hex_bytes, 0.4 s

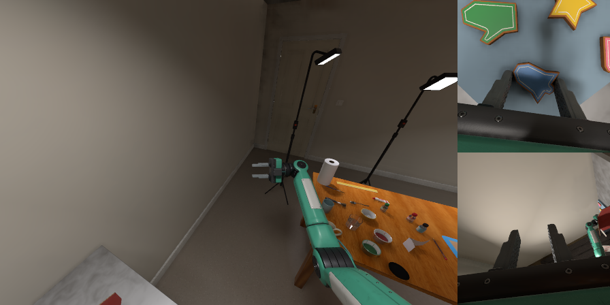R 124 449 568, -100 1 -4, 2 90 -43, 40. L -820 859 -157, -26 96 -7, -24 1 97, 61. Base. Camera 1752, 0 52 85, 100 0 0

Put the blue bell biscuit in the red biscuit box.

800800800800800800A2F7E180377C7E87F18167EA800800800
